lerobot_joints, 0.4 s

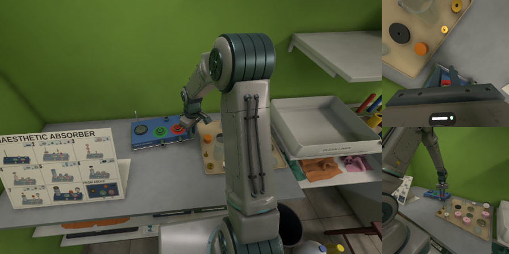R joints 0 32 8 109 -6 39 -30, 540 56 96, 0 1 -100, -67 75 0, 19. Torso joints 592. Base. Camera 2 139 723, 67 -10 -73, -15 -99 0
{"j1.pos": 0.0, "j2.pos": 31.8, "j3.pos": 8.2, "j4.pos": 109.1, "j5.pos": -6.1, "j6.pos": 39.2, "j7.pos": -30.1, "grip.pos": 17, "t1.pos": 592.1, "forward.pos": 0.0, "left.pos": 0.0, "turn_left.pos": 0.0}

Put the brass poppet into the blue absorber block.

{"j1.pos": 6.5, "j2.pos": 29.4, "j3.pos": 12.4, "j4.pos": 116.5, "j5.pos": -10.3, "j6.pos": 35.1, "j7.pos": -47.0, "grip.pos": 17, "t1.pos": 592.1, "forward.pos": 0.0, "left.pos": 0.0, "turn_left.pos": 0.0}
